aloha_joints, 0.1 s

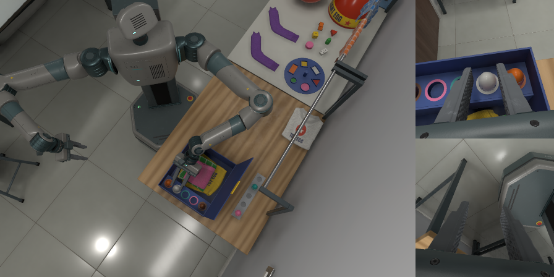R joints 91 87 -93 123 -75 76 -56, 420 -408 113, 0 34 -94, -100 1 0, 51. L joints 98 37 -108 114 54 -40 52, 676 39 137, 51 -49 -70, -70 -72 0, 38. Torso joints 636. Base. Camera 907 132 1586, -29 7 -95, 18 98 1
[1.703, 0.650, -1.893, 1.986, 0.949, -0.694, 0.910, 0.30, 1.584, 1.522, -1.625, 2.146, -1.305, 1.331, -0.978, 0.40, 0.636, 0.000, 0.000, 0.000]

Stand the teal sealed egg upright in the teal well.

[1.723, 0.700, -1.896, 2.038, 0.961, -0.702, 0.899, 0.32, 1.584, 1.523, -1.625, 2.148, -1.306, 1.331, -0.977, 0.40, 0.636, 0.000, 0.000, 0.000]
